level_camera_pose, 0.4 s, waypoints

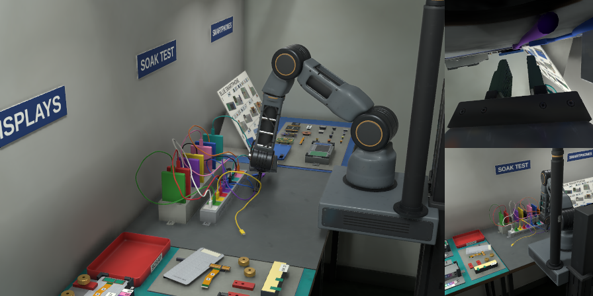R 149 763 1933, 10 49 87, -99 0 11, 26. Base. Camera 802, 0 34 94, 100 0 0
R537691733510549587401500511026 B500500500

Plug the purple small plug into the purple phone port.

R537691733509549587401499511026
